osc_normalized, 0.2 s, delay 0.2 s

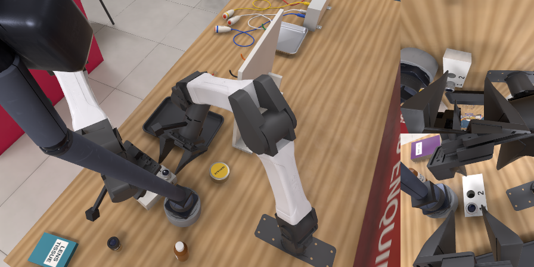R 64 76 90, -64 9 -77, 14 99 0, 56. L -29 137 72, 35 -3 -93, 19 98 4, 75. Camera -232 -220 784, 50 31 -81, 48 -88 -4

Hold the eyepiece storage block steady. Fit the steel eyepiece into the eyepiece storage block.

[-0.004, 0.010, -0.019, -0.006, 0.004, -0.004, -0.50, -0.024, -0.035, -0.034, -0.013, -0.036, -0.018, -1.00]
